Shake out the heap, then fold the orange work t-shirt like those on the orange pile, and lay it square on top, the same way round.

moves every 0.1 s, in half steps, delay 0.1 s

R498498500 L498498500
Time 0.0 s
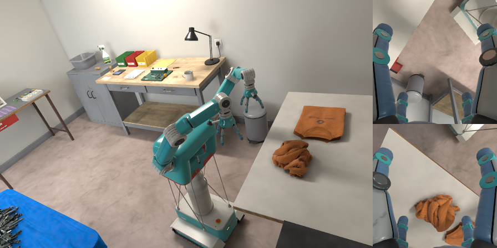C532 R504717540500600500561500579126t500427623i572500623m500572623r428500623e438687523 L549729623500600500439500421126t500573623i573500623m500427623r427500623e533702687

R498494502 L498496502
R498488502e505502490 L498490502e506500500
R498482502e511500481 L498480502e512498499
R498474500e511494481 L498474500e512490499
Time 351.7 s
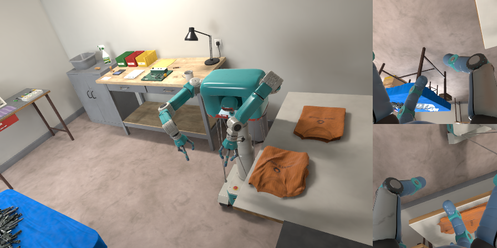C532 R439760579532595502595469497037t500475624i596500608m500525623r407500611e410721650 L495756541466593486591530471035t500524623i596500608m500476623r404500608e570669572

R504496503 B473465488
B459467479
L503490510 B449469476
B443470476
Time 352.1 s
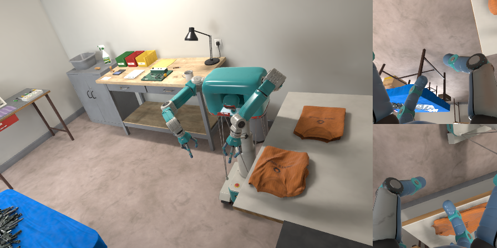C532 R448760589531595503595469499037t500475624i596500608m500525623r407500611e418721661 L505756552466593486592530473035t500524623i596500608m500476623r404500608e580669587

B442471476
B446472476
B454472477
B464473477
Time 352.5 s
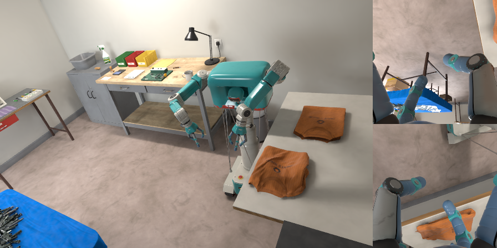C532 R459760610531595503595469499037t500475624i596500608m500525623r407500611e429721681 L516755573466593485592530473035t500524623i596500608m500476623r404500608e591669607

B478473477
B492473479
B498473486
R495500498 B499473511
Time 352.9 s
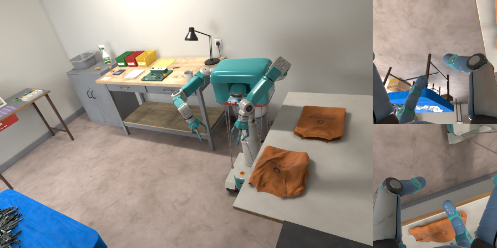C532 R459760619531595502595469496037t500475624i596500608m500525623r407500611e430721689 L515756580465593486591530471035t500524623i596500608m500476623r404500608e590669610

R507494501 L507496501 B500472532
L511494503 B500474540
R498498501 B499475553
R501500497 L502500499 B499476562
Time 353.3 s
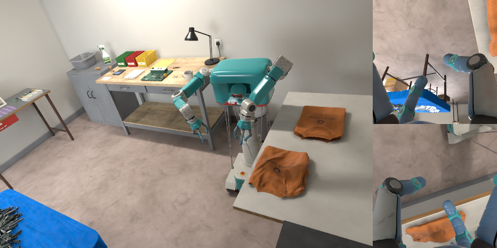C532 R468760611531595505595469505037t500475624i596500608m500525623r407500611e434721675 L528756578467593483593529479035t500524623i596500608m500476623r404500608e602669617

B499479563
B499481568
B499483575
R504498501 B498486578
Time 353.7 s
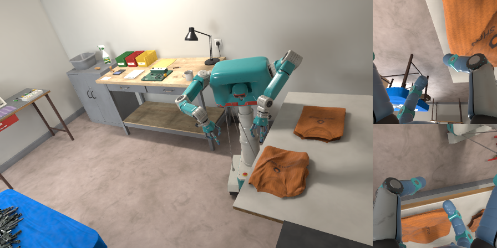C532 R486760600530595510593469521037t500475624i596500608m500525623r407500611e441721660 L551756577470593478595530496035t500524623i596500608m500476623r404500608e615669627

B498489579
L502496502 B498492576
B498496573
B499498571
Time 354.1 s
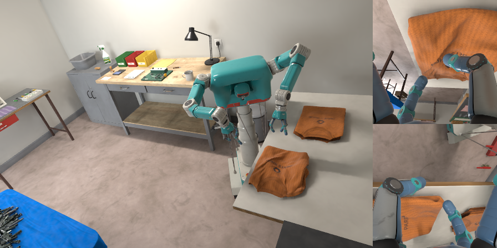C532 R517760589526595518584469544037t500475624i596500608m500525623r407500611e459721632 L586756584477593471593530521035t500524623i596500608m500476623r404500608e636669651

B500501564
B500504559
B501506550
B501508541
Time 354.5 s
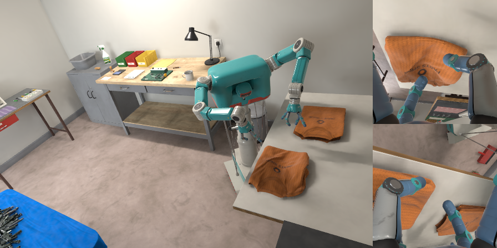C532 R538760586523595522575469558037t500475624i596500608m500525623r407500611e471721621 L606756592482593467589530536035t500524623i596500608m500476623r404500608e644669664

L498498500 B501510529
B500511519
R497496503 B501513508
R495494503 L495494503 B508513504
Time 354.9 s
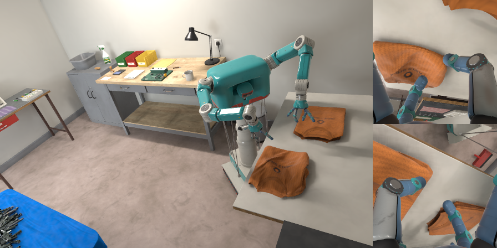C532 R550760585520595524570469565037t500475624i596500608m500525623r407500611e480721614 L617756598485593466585530544035t500524623i596500608m500476623r404500608e648669674

B521514498
L504502495 B530513484
R499504491 B529513479
B518512478
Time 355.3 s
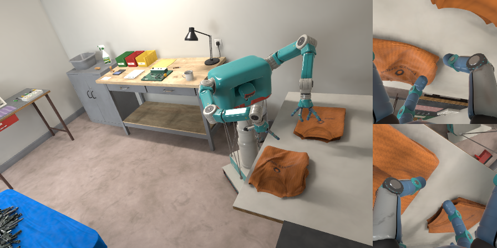C532 R558760576519595525567469568037t500475624i596500608m500525623r407500611e487721601 L625756591487593466583530548035t500524623i596500608m500476623r404500608e652669667

hold
hold
hold
hold
